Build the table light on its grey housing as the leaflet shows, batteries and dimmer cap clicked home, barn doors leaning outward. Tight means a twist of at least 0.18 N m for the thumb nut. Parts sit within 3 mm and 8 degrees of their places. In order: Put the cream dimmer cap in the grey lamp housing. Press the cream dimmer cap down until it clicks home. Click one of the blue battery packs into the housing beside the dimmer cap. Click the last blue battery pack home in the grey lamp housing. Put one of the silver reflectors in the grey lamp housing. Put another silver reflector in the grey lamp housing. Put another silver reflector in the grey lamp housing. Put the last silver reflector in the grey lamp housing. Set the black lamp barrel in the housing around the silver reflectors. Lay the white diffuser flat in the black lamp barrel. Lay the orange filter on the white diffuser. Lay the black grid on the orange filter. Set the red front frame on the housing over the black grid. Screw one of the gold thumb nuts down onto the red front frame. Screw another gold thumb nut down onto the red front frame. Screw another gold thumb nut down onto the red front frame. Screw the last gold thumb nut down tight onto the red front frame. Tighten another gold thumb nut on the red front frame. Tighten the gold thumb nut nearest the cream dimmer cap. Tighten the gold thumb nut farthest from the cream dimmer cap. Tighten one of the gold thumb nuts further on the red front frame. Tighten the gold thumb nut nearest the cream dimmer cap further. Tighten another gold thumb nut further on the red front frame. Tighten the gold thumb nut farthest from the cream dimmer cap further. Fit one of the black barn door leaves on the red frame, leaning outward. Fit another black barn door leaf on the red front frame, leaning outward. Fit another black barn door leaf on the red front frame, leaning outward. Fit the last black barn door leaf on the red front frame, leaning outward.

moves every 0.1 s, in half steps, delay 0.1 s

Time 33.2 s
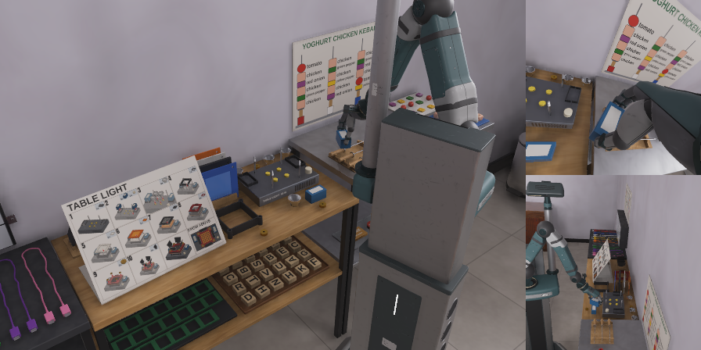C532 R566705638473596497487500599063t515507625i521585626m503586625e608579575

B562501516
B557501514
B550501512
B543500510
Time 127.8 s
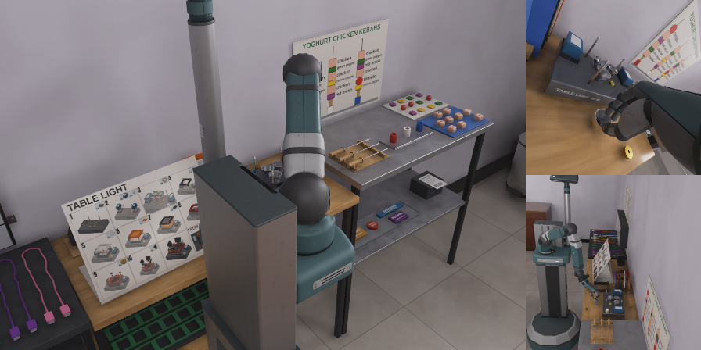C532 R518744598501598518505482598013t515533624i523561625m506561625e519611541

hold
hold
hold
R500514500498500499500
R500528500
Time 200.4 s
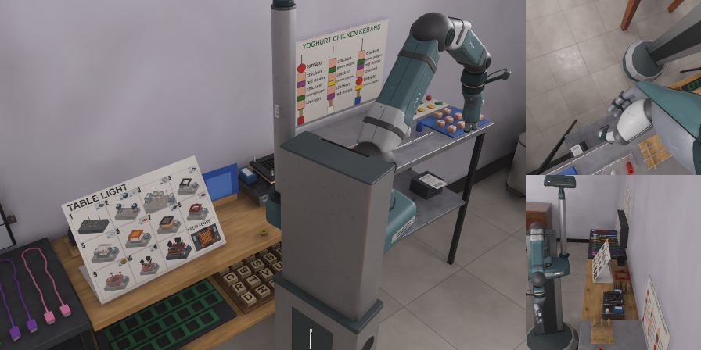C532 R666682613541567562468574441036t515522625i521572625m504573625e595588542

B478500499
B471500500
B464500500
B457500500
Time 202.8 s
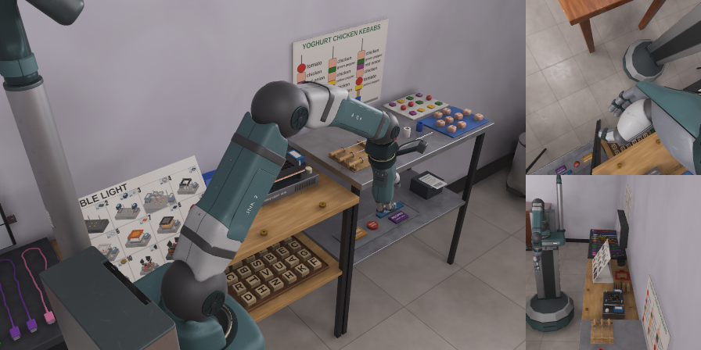C532 R575682507544567560465574443036t515522625i521572625m504573625e501588440

B475500499
B483500499
B491500499
B498500502
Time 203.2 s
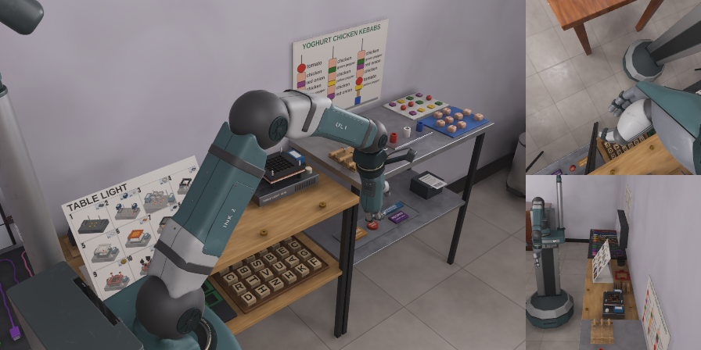C532 R567682499544567560465574443036t515522625i521572625m504573625e493588432

B503500508
B506500517
B510501527
R499500502 B513501536
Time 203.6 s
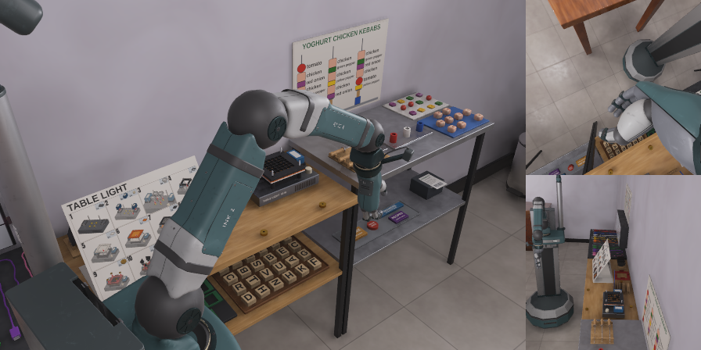C532 R566682502543567561466574442036t515522625i521572625m504573625e493588433

B517501544
B519501552
R499500502 B522502559
B525502566
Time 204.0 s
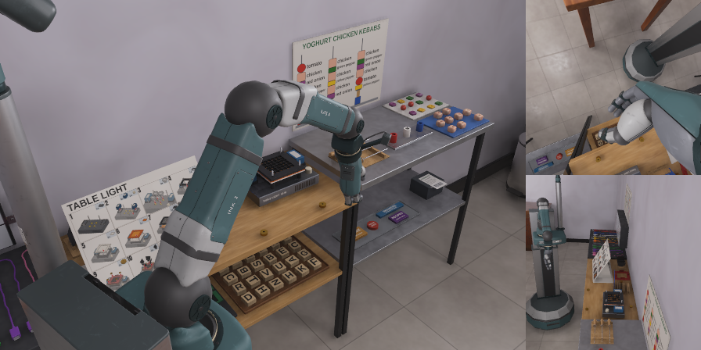C532 R554682522535567566474574438036t515522625i521572625m504573625e490588444

B527502570
B528502574
R498500501500498500500 B530502579
B531503582
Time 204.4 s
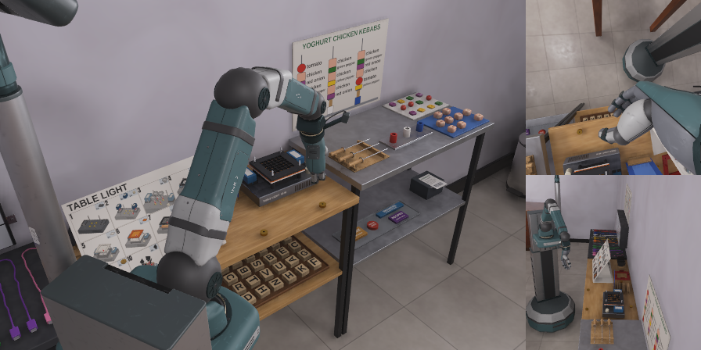C532 R530683550521567571487574434036t515522625i521572625m504573625e484588461

R498500501 B531503584
B531503583
B531503581
B530503580
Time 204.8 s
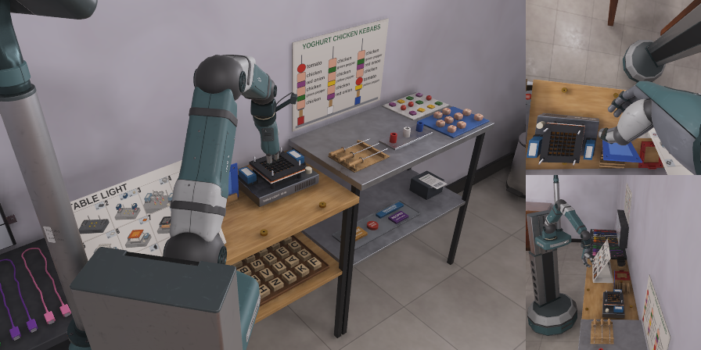C532 R495682577502567574504574433036t515522625i521572625m504573625e472588479

B529503577
B528502572
B526502567
R502500500 B523502563
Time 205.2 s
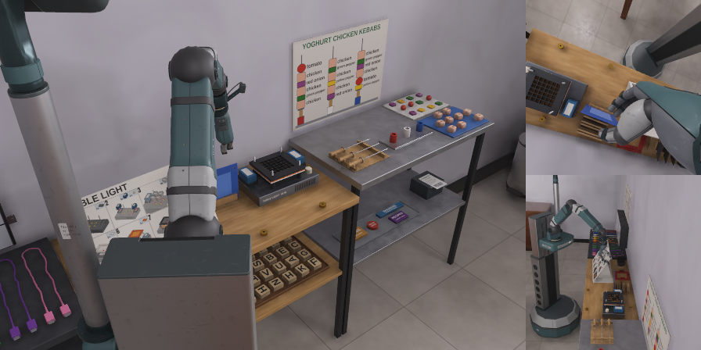C532 R457682593485567573519574436036t515522625i521572625m504573625e457588493

B520502557
B518502549
B515501540
R502500500 B512501531
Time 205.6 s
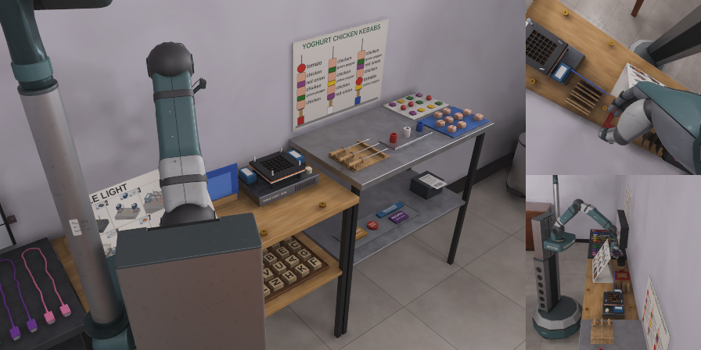C532 R427682600473567569530574440036t515522625i521572625m504573625e445588501

B508501523
B504501514
R504500500500502500500
hold
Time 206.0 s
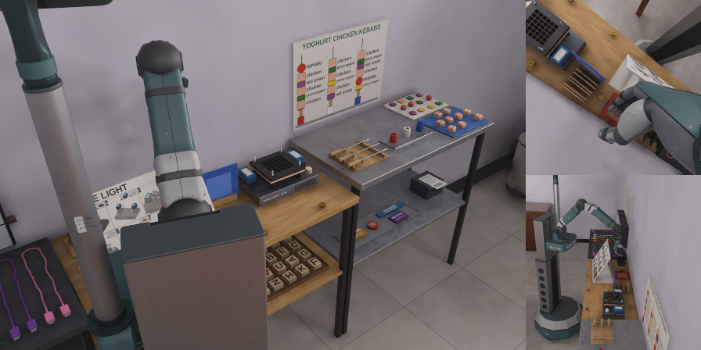C532 R415683601468567567534574442036t515522625i521572625m504573625e439588503

hold
hold
R502514502494500497500 B500500500
R508530505486498497500
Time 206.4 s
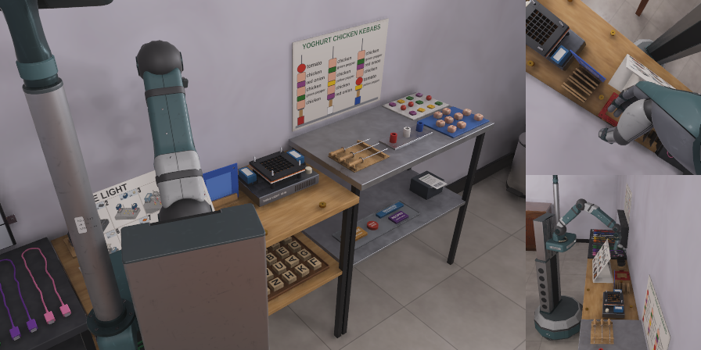C532 R415683601469567567534574442036t515522625i521572625m504573625e439588503

R513558509474496494500
R517582514467494491500
R515598513468494493500
R511602509474496494500
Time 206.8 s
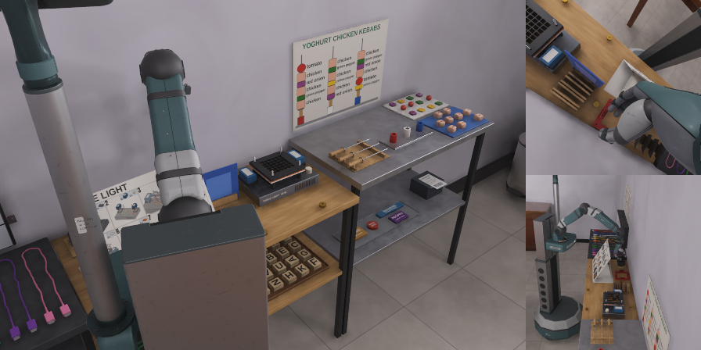C532 R418694602470579554538562431036t515522625i521572625m504573625e438598513

R506602505486498497500
R502602502
R500602500500500500500
R500600498
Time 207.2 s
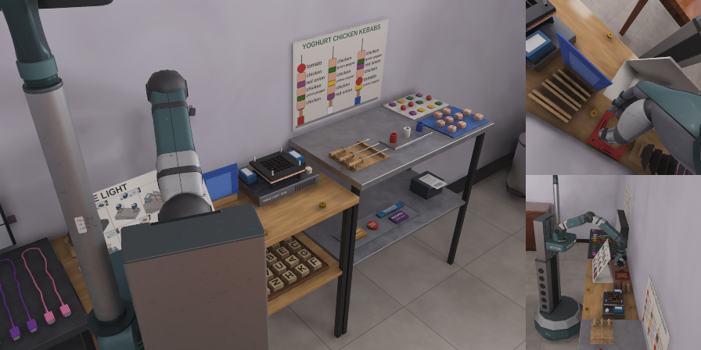C532 R420719603472585544541552425036t515522625i521572625m504573625e436616526

R500596498
R502586500
R502562500
R500538500
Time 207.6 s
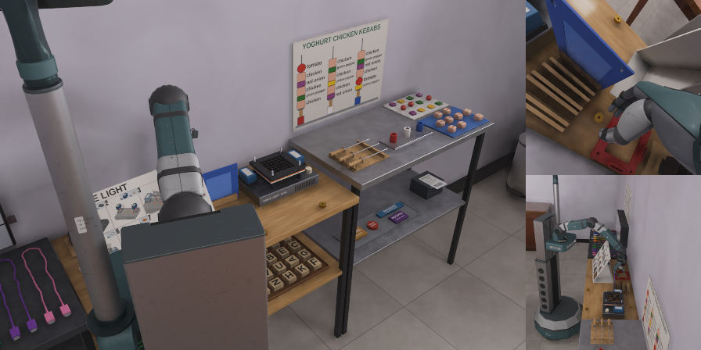C532 R420736603472585544541552425036t515522625i521572625m504573625e435625529

R500518500
R500508498
hold
hold
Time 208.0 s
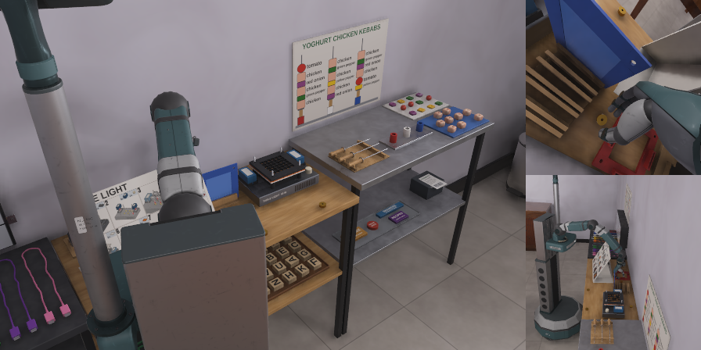C532 R420742603472585544541552425036t515522625i521572625m504573625e435629530

hold
R500506500
R500516500
R500528500
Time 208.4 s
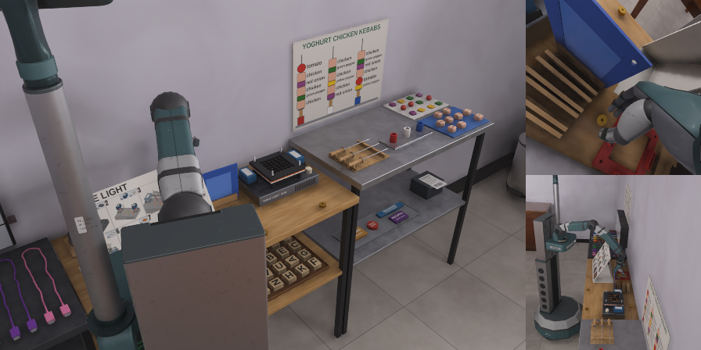C532 R420743603472585544541552425036t515522625i521572625m504573625e435629530

R498536502
R498538502
R496530504
R493518509
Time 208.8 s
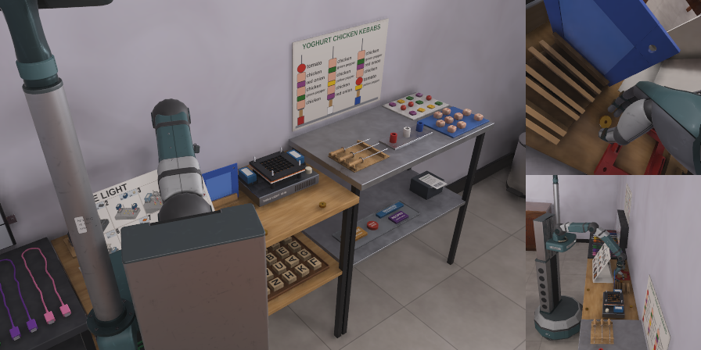C532 R419750603472585544541552425036t515522625i521572625m504573625e435634532

R489508515
R486502519
R486500521
R486500521
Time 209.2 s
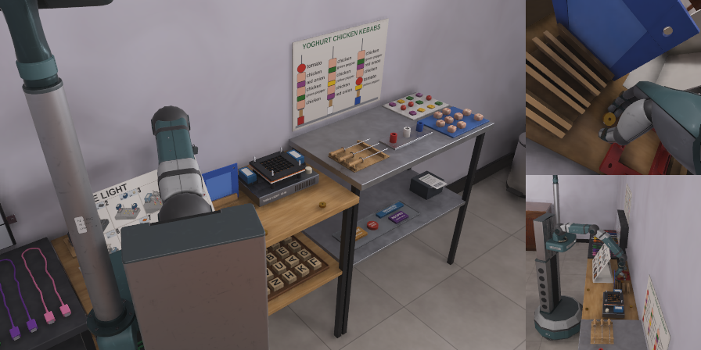C532 R417752606472585544541552425036t515522625i521572625m504573625e434640533

R484500521500500500500
R484500521
R486500519
R491500515
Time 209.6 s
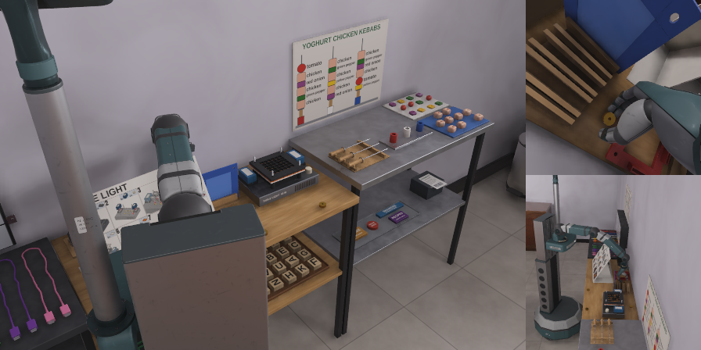C532 R413752611472586544541552425036t515522625i521572625m504573625e432648533

R495500510
hold
hold
hold
hold
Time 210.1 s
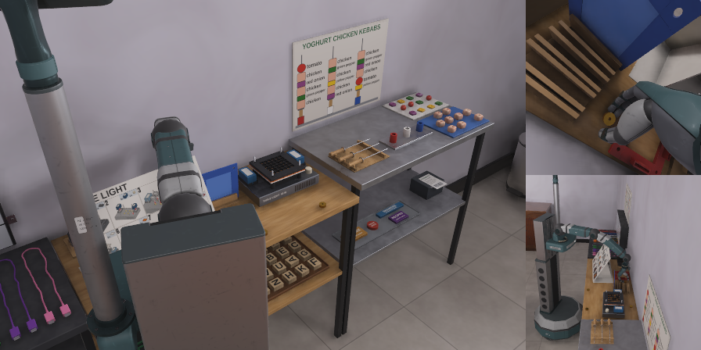C532 R413752612472585544541552425036t515522625i521572625m504573625e432650533

hold
Rt500506500i500496500m500495500
hold
Ri500496500m500495500
Rt501505499m500498500
Rt501516496i500491498m501495498
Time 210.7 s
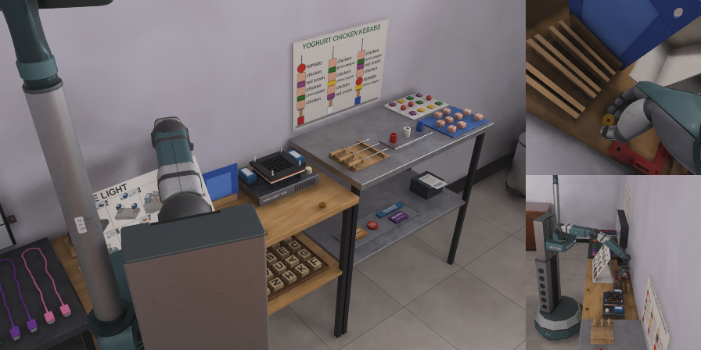C532 R413752612472585544541552425025t515527625i521568625m504568625e432650534

Rt500504499i500497499m500498499
Rt500495501i500500501m500500501
Rm500502501
R500496500t500494501i500502501
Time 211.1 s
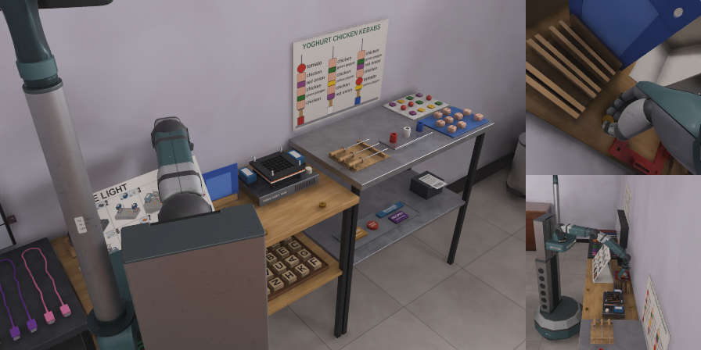C532 R413752612472585544541552425016t515533623i521564625m504565625e432650534

R504490496
R503480488498500500500
R500468480494500497500
R487460463486498497500
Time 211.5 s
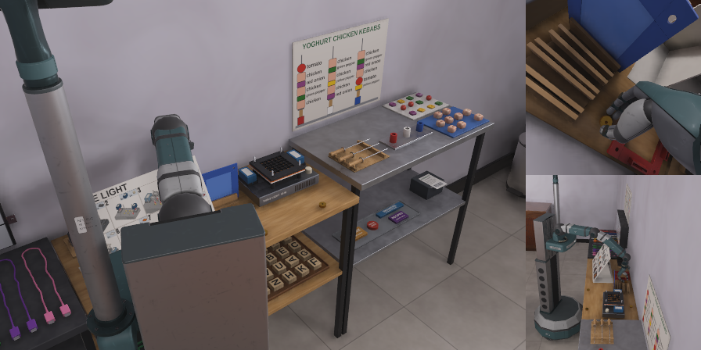C532 R413750611472586543541552425024t515527624i521566626m504567625e432646533

R472458435475494492500
R460462410463490489500
R455470394457486486500
R459488398459486486500
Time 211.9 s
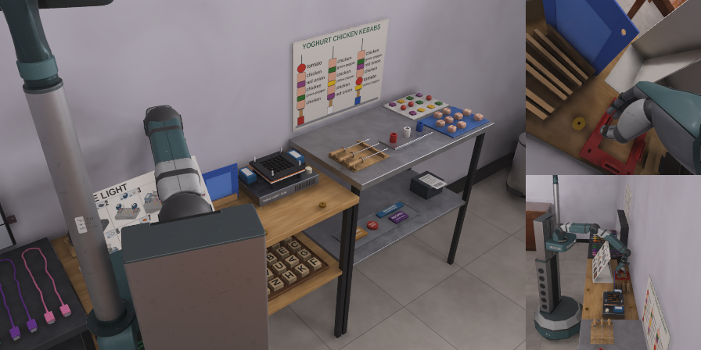C532 R407741595476594524548533419024t515527624i521566626m504567625e426638530

R469510417465488487500
R483526446475492490500
R494532473
R501524490
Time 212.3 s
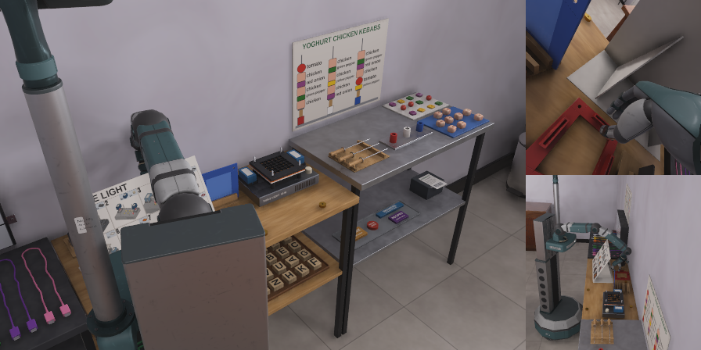C532 R402742580483598503555512418024t515527624i521566626m504567625e421642529

R500512496
hold
R500502502
hold
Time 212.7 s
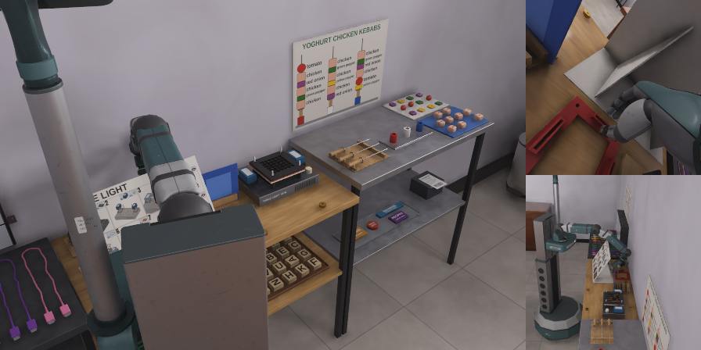C532 R402746579483599501556511418024t515527624i521566626m504567625e421644529

hold
hold
R502512498
R502526498498500500500
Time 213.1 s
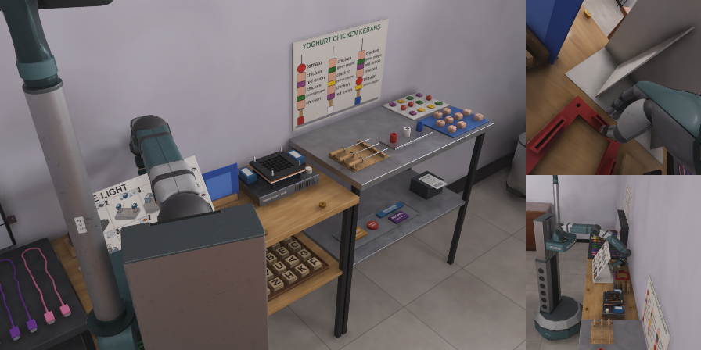C532 R402747579483599501556511418024t515527624i521566626m504567625e421645529

R502534500
R500532500
R500520500
hold
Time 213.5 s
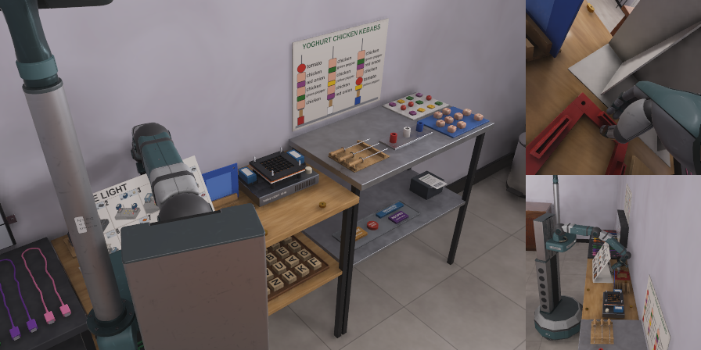C532 R402753579483599500556510418024t515527624i521566626m504567625e420651530

hold
hold
Rt500506500i500494500m500495500
hold
Ri500494500m500495500
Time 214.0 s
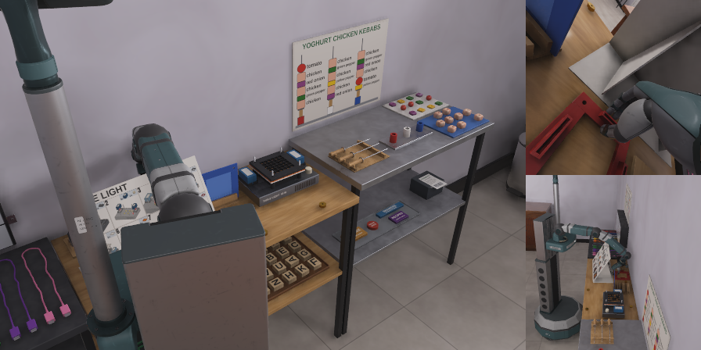C532 R402753579483599501556510418016t515531624i521563626m504563625e421651530

Rt500504500i500499500m500495500
Rt500504500m500495500
Rt500499500m500495500
Rt500505499i500494499m500498499
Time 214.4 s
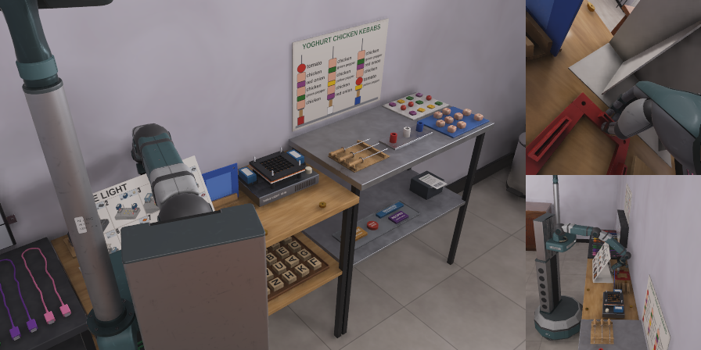C532 R402753579483599501556510418012t515533625i521562626m504560626e421651530

Rt501516495i499488496m500495497
Rt503526490i499482493m500492496
Rt503527488i499485493m500490495
Rt503527488i499484493m501488494
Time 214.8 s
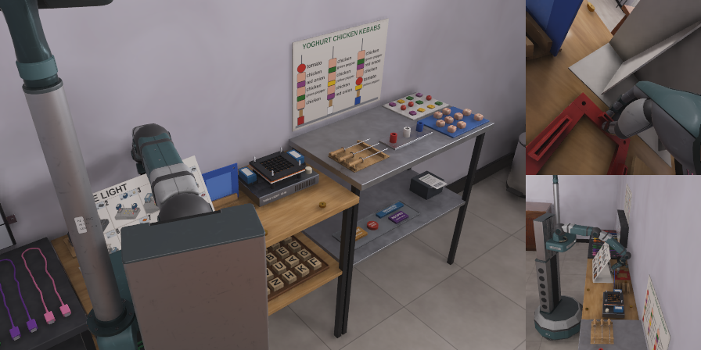C532 R402753579483599501556510418008t515535624i521557625m504559626e420651530

Ri499483493
hold
hold
R500496500
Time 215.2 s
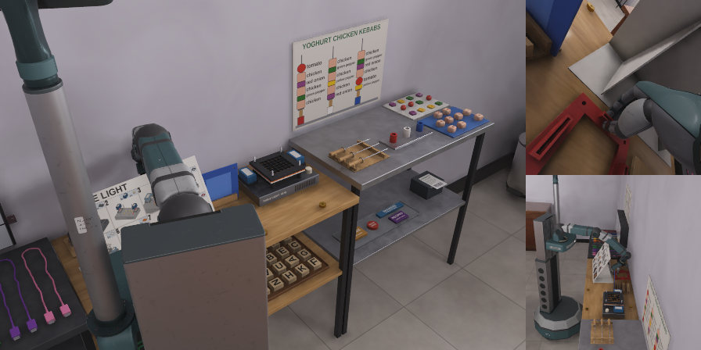C532 R402753579483599500556510418007t515536624i520557625m504559626e420651530

R500490500
R502470500m500491496
R502444498
R502418496
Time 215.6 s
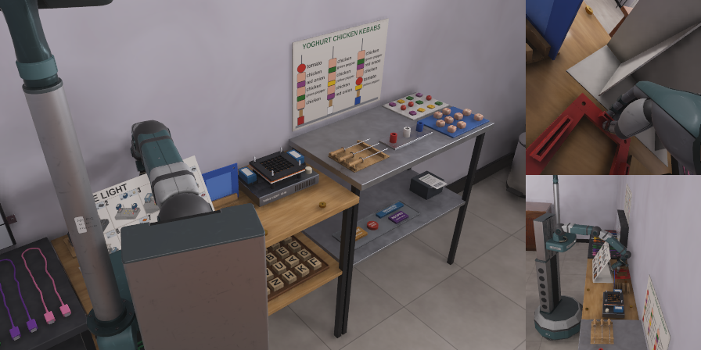C532 R402747578483599501556510418005t515537624i520557625m504557625e421645529

R502396496502500500500
R502382498
R502376500504500500500
R502374500504500502500
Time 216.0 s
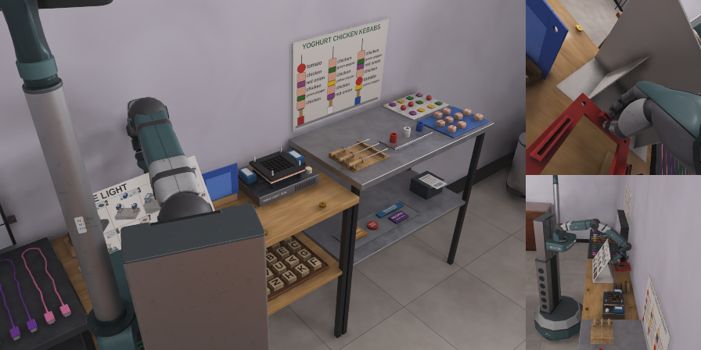C532 R402727578483599502556511418005t515537624i520557625m504557625e422631527

R502370500504500502500
R502370498504500502500
R502372498504500502500
R507376493506496505500
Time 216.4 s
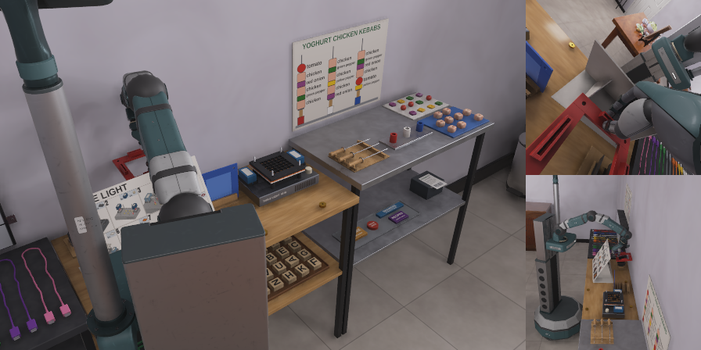C532 R403696578481598506555515418005t515537624i520557625m504557625e425610518

R516382481507492509500
R519398470511482515500
R516420461512468521500
R501448464512452525500
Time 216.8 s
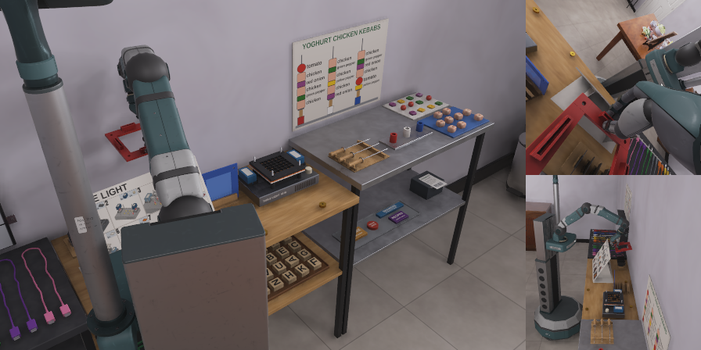C532 R405675572470595509564527428005t515537624i520557625m504557625e431593506

R482474474512438527500i499482492
R467492483514430527500
R461498486514426525500
R461496484516424524500
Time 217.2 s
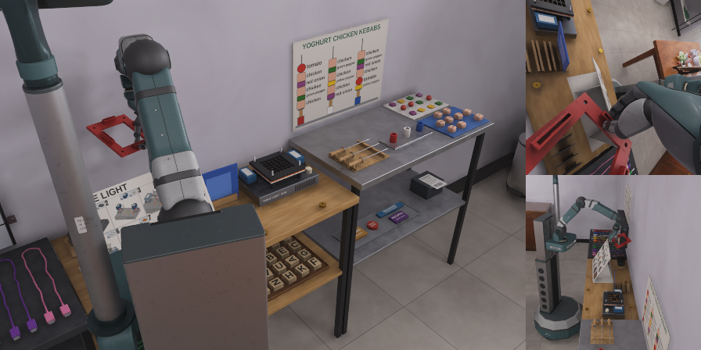C532 R400671568452588500581545461005t515537624i517558625m504556624e434586498

R461496484516424522500t503525489i503480491m500493497
R461496484516424520500
R459496484519424516500
R459496484519424514500i492488494m501489494
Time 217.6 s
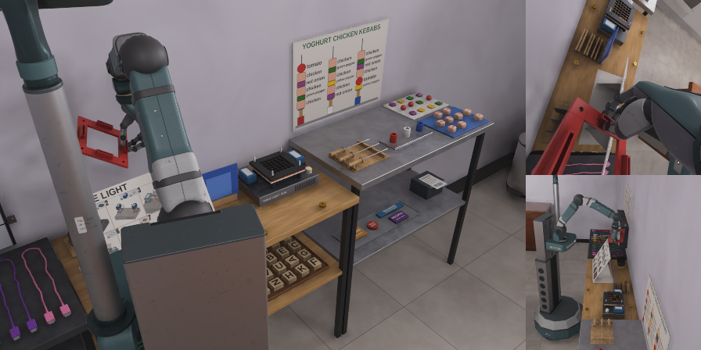C532 R391670564444581480580558513005t512536624i529552624m504560626e434582492

R459496482519422512500t508527489i492491496m501487494
R459496482521422510500
R458494480521424508500t510526489i496485493m501489495
R458494478524424504500
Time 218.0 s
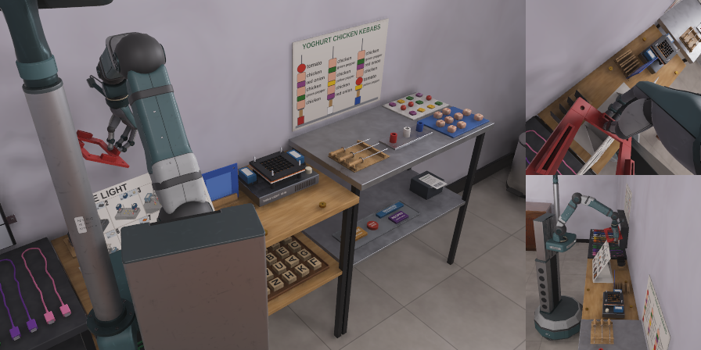C532 R381669559457581461549557566005t513537624i521556625m504558625e434579485

R458494476524424502500
R456494474526424500500
R456494472526424500500t504526489i501482492m500493497
R457494470528426499500
